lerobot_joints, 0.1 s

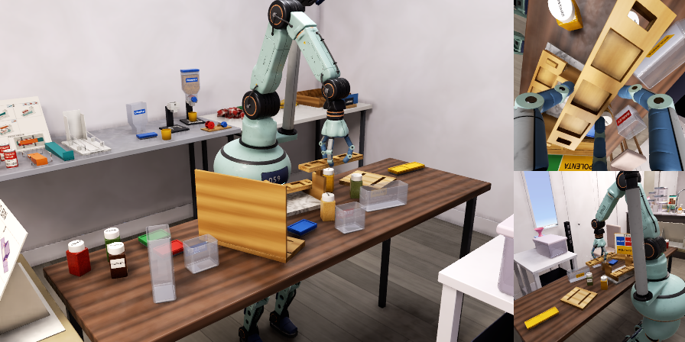R joints -1 10 124 0 38 6, 375 10 976, 1 1 -100, 100 -8 1, 67, tips 0 -49 147, 32 20 146, -33 20 146. Torso joints 282. Base. Camera 1466 -1206 1470, -75 59 -31, 63 78 -2
{"j1.pos": -1.3, "j2.pos": 10.2, "j3.pos": 123.6, "j4.pos": 0.3, "j5.pos": 38.0, "j6.pos": 5.8, "grip.pos": 47, "thumb_x.pos": 0.0, "thumb_y.pos": -48.7, "thumb_z.pos": 146.9, "index_x.pos": 32.4, "index_y.pos": 19.7, "index_z.pos": 145.8, "middle_x.pos": -32.9, "middle_y.pos": 19.9, "middle_z.pos": 145.7, "t1.pos": 282.0, "forward.pos": 0.0, "left.pos": 0.0, "turn_left.pos": 0.0}

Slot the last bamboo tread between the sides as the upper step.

{"j1.pos": 6.4, "j2.pos": 8.7, "j3.pos": 126.0, "j4.pos": 1.3, "j5.pos": 37.6, "j6.pos": -0.6, "grip.pos": 37, "thumb_x.pos": 0.0, "thumb_y.pos": -31.5, "thumb_z.pos": 144.5, "index_x.pos": 29.9, "index_y.pos": 8.4, "index_z.pos": 143.8, "middle_x.pos": -30.9, "middle_y.pos": 9.4, "middle_z.pos": 143.9, "t1.pos": 282.0, "forward.pos": 0.0, "left.pos": -0.1, "turn_left.pos": 0.0}
